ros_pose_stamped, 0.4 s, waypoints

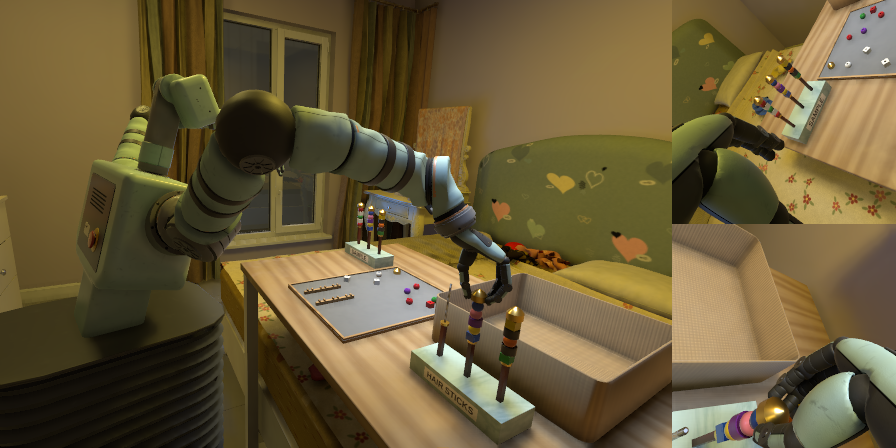R 405 -621 973, -1 0 -100, 47 -88 -1, 19, tips 12 23 105, 18 54 105, 4 54 105. L 530 240 1077, 0 0 -100, -77 64 0, 81, tips 13 10 103, 18 -89 104, 3 -90 105. Base. Camera -140 -858 1209, 66 71 -23, 74 -67 5
right_pose: {position: {x: 0.4048, y: -0.6210, z: 0.9730}, orientation: {x: -0.970, y: -0.244, z: 0.005, w: 0.003}}
right_gripper: {position: 0.0186}
right_thumb: {thumb_x: 0.0122, thumb_y: 0.0230, thumb_z: 0.1045}
right_index: {index_x: 0.0177, index_y: 0.0544, index_z: 0.1052}
right_middle: {middle_x: 0.0036, middle_y: 0.0540, middle_z: 0.1053}
left_pose: {position: {x: 0.5299, y: 0.2403, z: 1.0775}, orientation: {x: 0.425, y: -0.905, z: 0.001, w: 0.000}}
left_gripper: {position: 0.0806}
left_thumb: {thumb_x: 0.0128, thumb_y: 0.0103, thumb_z: 0.1033}
left_index: {index_x: 0.0178, index_y: -0.0890, index_z: 0.1043}
left_middle: {middle_x: 0.0034, middle_y: -0.0895, middle_z: 0.1052}
base: {forward: 0.0000, left: 0.0000, turn_left: 0.000}

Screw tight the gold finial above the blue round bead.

right_pose: {position: {x: 0.4052, y: -0.6218, z: 0.9727}, orientation: {x: -0.992, y: 0.127, z: 0.002, w: 0.002}}
right_gripper: {position: 0.0041}
right_thumb: {thumb_x: 0.0128, thumb_y: 0.0287, thumb_z: 0.1034}
right_index: {index_x: 0.0177, index_y: 0.0505, index_z: 0.1048}
right_middle: {middle_x: 0.0035, middle_y: 0.0526, middle_z: 0.1048}
left_pose: {position: {x: 0.5296, y: 0.2403, z: 1.0777}, orientation: {x: 0.424, y: -0.905, z: 0.001, w: 0.000}}
base: {forward: 0.0001, left: 0.0000, turn_left: -0.001}
